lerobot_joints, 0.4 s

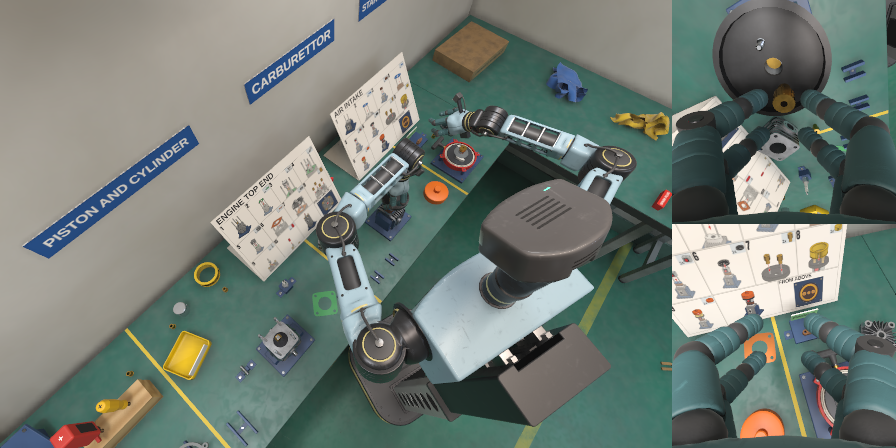R joints 71 78 -79 104 -120 40 -57, 602 -380 252, 74 7 -67, 9 -100 0, 32, tips 19 -24 131, 19 24 131, -19 24 131, -19 -24 131. L joints 79 -7 -86 66 -105 97 -113, 456 -85 193, 1 12 -99, -100 10 0, 25, tips 19 21 131, 19 -21 131, -19 -21 131, -19 21 131. Torso joints 794. Base. Camera 56 337 1144, 38 -22 -90, -49 -87 0
{"right_j1.pos": 70.8, "right_j2.pos": 77.9, "right_j3.pos": -79.1, "right_j4.pos": 103.8, "right_j5.pos": -120.1, "right_j6.pos": 39.5, "right_j7.pos": -56.6, "right_grip.pos": 28, "right_thumb_x.pos": 18.5, "right_thumb_y.pos": -24.1, "right_thumb_z.pos": 130.8, "right_index_x.pos": 18.6, "right_index_y.pos": 23.8, "right_index_z.pos": 131.3, "right_middle_x.pos": -18.6, "right_middle_y.pos": 23.6, "right_middle_z.pos": 131.0, "right_ring_x.pos": -18.6, "right_ring_y.pos": -24.0, "right_ring_z.pos": 130.9, "left_j1.pos": 79.3, "left_j2.pos": -7.2, "left_j3.pos": -85.6, "left_j4.pos": 66.1, "left_j5.pos": -104.9, "left_j6.pos": 97.0, "left_j7.pos": -112.8, "left_grip.pos": 23, "left_thumb_x.pos": 18.7, "left_thumb_y.pos": 20.9, "left_thumb_z.pos": 130.6, "left_index_x.pos": 18.6, "left_index_y.pos": -20.8, "left_index_z.pos": 131.0, "left_middle_x.pos": -18.6, "left_middle_y.pos": -20.6, "left_middle_z.pos": 130.9, "left_ring_x.pos": -18.6, "left_ring_y.pos": 20.7, "left_ring_z.pos": 130.8, "t1.pos": 793.9, "forward.pos": 0.0, "left.pos": 0.0, "turn_left.pos": 0.0}

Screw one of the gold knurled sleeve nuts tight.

{"right_j1.pos": 70.9, "right_j2.pos": 78.0, "right_j3.pos": -79.0, "right_j4.pos": 103.8, "right_j5.pos": -119.9, "right_j6.pos": 39.7, "right_j7.pos": -56.7, "right_grip.pos": 29, "right_thumb_x.pos": 18.5, "right_thumb_y.pos": -24.5, "right_thumb_z.pos": 130.9, "right_index_x.pos": 18.6, "right_index_y.pos": 24.5, "right_index_z.pos": 131.0, "right_middle_x.pos": -18.6, "right_middle_y.pos": 23.9, "right_middle_z.pos": 131.1, "right_ring_x.pos": -18.6, "right_ring_y.pos": -24.3, "right_ring_z.pos": 131.0, "left_j1.pos": 75.1, "left_j2.pos": -8.0, "left_j3.pos": -79.5, "left_j4.pos": 64.2, "left_j5.pos": -105.0, "left_j6.pos": 100.3, "left_j7.pos": -56.6, "left_grip.pos": 23, "left_thumb_x.pos": 18.8, "left_thumb_y.pos": 20.7, "left_thumb_z.pos": 130.6, "left_index_x.pos": 18.6, "left_index_y.pos": -21.3, "left_index_z.pos": 131.0, "left_middle_x.pos": -18.6, "left_middle_y.pos": -20.6, "left_middle_z.pos": 130.7, "left_ring_x.pos": -18.6, "left_ring_y.pos": 20.5, "left_ring_z.pos": 130.6, "t1.pos": 792.7, "forward.pos": 0.0, "left.pos": 0.0, "turn_left.pos": 0.0}
